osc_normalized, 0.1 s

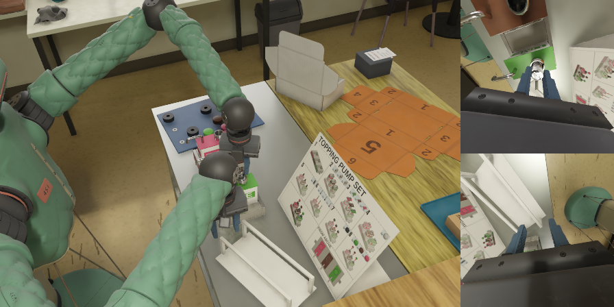R 639 -282 201, 0 0 -100, -99 -17 0, 46. L 720 -49 173, -1 0 -100, 94 -34 -1, 23. Camera 597 -959 1082, 8 73 -68, 99 -16 -6

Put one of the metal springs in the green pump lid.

[0.000, -0.001, 0.000, 0.000, 0.000, 0.000, 0.17, 0.000, -0.002, -0.044, 0.000, 0.000, 0.000, 0.62]
